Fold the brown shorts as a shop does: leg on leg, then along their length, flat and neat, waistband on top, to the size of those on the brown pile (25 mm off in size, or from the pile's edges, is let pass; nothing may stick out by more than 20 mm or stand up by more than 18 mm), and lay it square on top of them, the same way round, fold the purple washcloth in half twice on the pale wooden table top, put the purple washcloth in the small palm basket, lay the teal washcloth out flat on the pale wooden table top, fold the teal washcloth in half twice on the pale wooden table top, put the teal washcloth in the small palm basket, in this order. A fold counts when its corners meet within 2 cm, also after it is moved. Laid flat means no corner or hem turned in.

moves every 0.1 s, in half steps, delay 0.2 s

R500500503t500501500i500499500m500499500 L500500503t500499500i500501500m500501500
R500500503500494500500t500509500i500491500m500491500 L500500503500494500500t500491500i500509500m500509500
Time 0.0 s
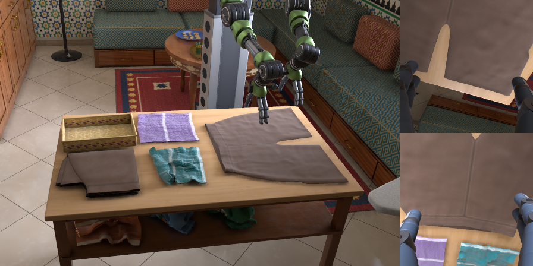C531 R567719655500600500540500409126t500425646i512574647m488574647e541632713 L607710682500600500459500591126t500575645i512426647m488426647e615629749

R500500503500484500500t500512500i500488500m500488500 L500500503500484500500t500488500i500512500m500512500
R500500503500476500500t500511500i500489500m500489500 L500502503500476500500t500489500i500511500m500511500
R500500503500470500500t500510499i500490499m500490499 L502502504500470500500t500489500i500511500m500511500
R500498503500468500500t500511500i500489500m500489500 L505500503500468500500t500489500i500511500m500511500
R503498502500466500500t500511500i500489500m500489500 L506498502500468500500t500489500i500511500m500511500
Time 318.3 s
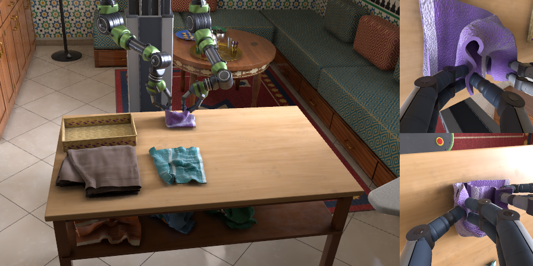C531 R468742705540591507590459514001t500489645i512506647m488507647e397663756 L493747708447584488415447498000t500511647i512494648m488494649e503663778

R497502500 L520518502
L520518502
L519516504
L518512503
L514510500
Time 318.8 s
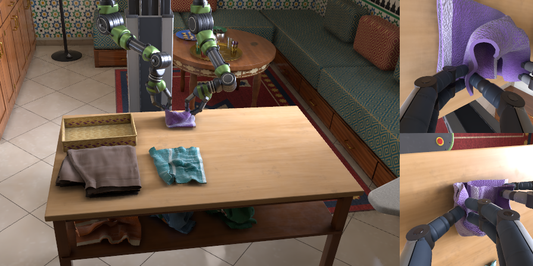C531 R468742705540591507590459514001t500489645i512506647m488507647e397663756 L497750708447584488415447498000t500511647i512494648m488494649e506663774

L512510501
L506506502500500497500
hold
L499502502
hold
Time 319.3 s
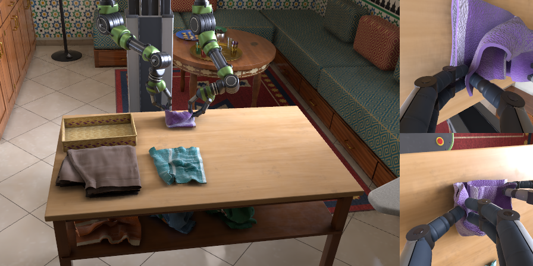C531 R468742705540591507590459514001t500489645i512506647m488507647e397663756 L501752708447584488415447498000t500511647i512494648m488494649e508662772

hold
L502500501t500492497i500504498m500507497
L504500501t500501498i500495499m500497498
L506498502t500510498i500485499m500486498
L506498502t500514499i500483499m500482498
L506498502t500513500i500485500
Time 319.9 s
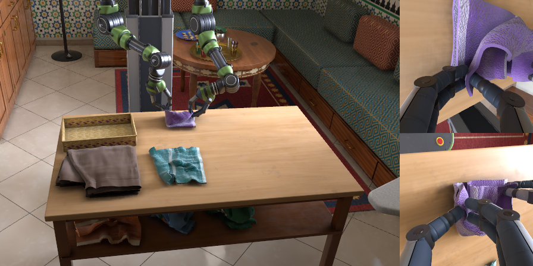C531 R468742705540591507590459514001t500489645i512506647m488507647e397663756 L501752708448585488415448498001t500511647i512493647m488494648e507662772

L506498502t500507500i500492500
L506498502
L506498502
L506498502
R502502501 L506498502
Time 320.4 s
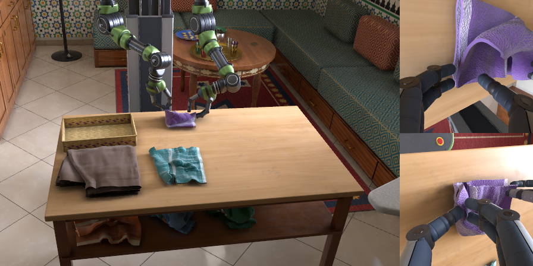C531 R468742705540591507590459514001t500489645i512506647m488507647e397663756 L503751709448585488415448498032t500525645i512476647m488476646e507662772

R504500501500500497500 L506498502
R509498501501502496500 L506498502
R513498502500502493500 L510496500501500498500
R518498503501502491500 L514494500502500497500
R522498503502500490500 L521492498503498495500
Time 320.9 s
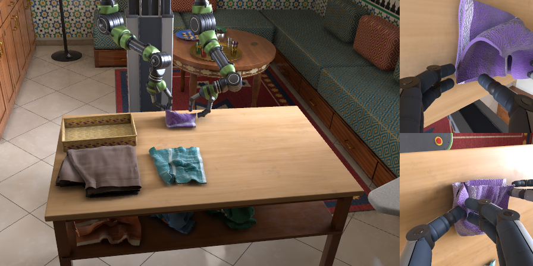C531 R469742705541591506590458514001t500489645i512506647m488507647e397663756 L504750709448585488415448498032t500525645i512476647m488476646e508662772

R525498503502500487500 L525490496505498493500
R525498503502502487500 L527488492505500493500
R528500502500502486500 L531486490506500492500
R530502502500502486500 L535486485504500491500
R530506502501502484500 L537486482505500489500
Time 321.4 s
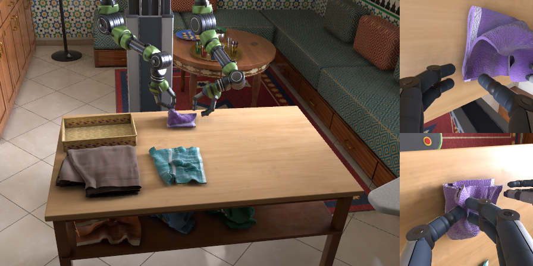C531 R474741705549587507586451512001t500489645i512507647m488507647e398663756 L509748708451587490413451496032t500525645i512476647m488476646e508662772

R530508502503502485500 L537486479505500489500
R528508502502502487500 L536484476507500490500
R526508501501502488500 L534484475506500492500
R523510502501502488500 L532486476505500493500
R520510499501500491500 L528490478503500492500
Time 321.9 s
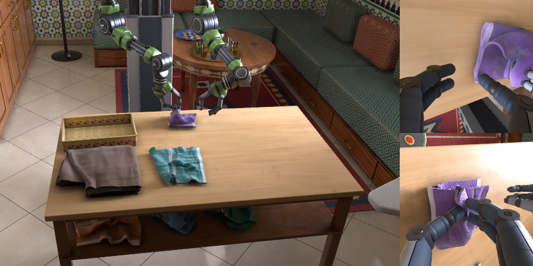C531 R482742705558581508580441510001t500489645i512507647m488507647e399663755 L518744704458591494410458494032t500525645i512476647m488476646e511662769

R516508501500500493500 L523492482
R509506501501500496500 L514494488502500497500
hold
hold
hold
